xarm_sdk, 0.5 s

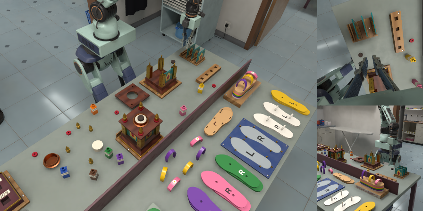R 376 306 948, 0 0 -100, 100 0 0, 19. Base. Camera 1030 -713 1746, -41 52 -75, 73 68 6
arm.set_servo_cartesian([376.2, 306.5, 947.7, -179.9, 0.3, 90.0])
arm.set_gripper_position(117)
base.move(0.0, 0.0, 0.0)

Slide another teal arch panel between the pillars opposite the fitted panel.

arm.set_servo_cartesian([348.5, 408.3, 911.9, -180.0, -0.1, 90.0])
base.move(-0.1, -0.2, 0.0)
